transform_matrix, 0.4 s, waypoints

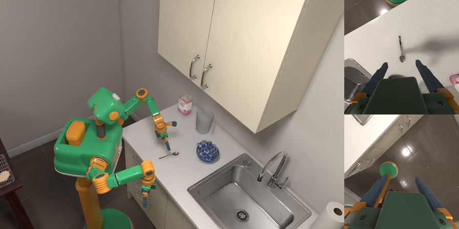R 347 -252 263, 0 0 -100, 0 -100 0, 80. L 375 210 134, 24 11 -96, -46 89 -1, 80. Camera 493 -1044 1597, -6 72 -69, 99 14 7
right matrix: 1.000 0.000 -0.002 0.347 0.000 -1.000 0.001 -0.252 -0.002 -0.001 -1.000 0.263; gripper: 0.080
left matrix: -0.855 -0.460 0.238 0.375 -0.446 0.888 0.114 0.210 -0.264 -0.009 -0.965 0.134; gripper: 0.080

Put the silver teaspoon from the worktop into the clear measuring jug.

right matrix: 1.000 0.000 -0.001 0.347 0.000 -1.000 0.001 -0.252 -0.001 -0.001 -1.000 0.263
left matrix: -0.855 -0.460 0.237 0.373 -0.446 0.888 0.114 0.207 -0.263 -0.008 -0.965 0.023; gripper: 0.036
